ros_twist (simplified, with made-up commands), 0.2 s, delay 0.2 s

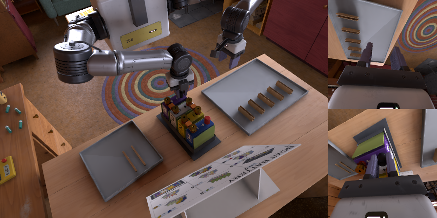R 443 -8 144, 0 0 -100, 17 99 0, 21. L 457 206 208, 0 0 -100, -100 -9 0, 47. Base. Camera 954 -294 799, -57 23 -79, 48 87 -10

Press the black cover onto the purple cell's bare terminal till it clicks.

right_twist: {linear: {x: 0.001, y: -0.002, z: -0.028}, angular: {x: 0.00, y: 0.00, z: 0.00}}
right_gripper: {position: 0.000}
left_twist: {linear: {x: 0.000, y: 0.000, z: 0.000}, angular: {x: 0.00, y: 0.00, z: 0.00}}
left_gripper: {position: 0.047}
cmd_vel: {linear: {x: 0.000, y: 0.000}, angular: {z: 0.00}}
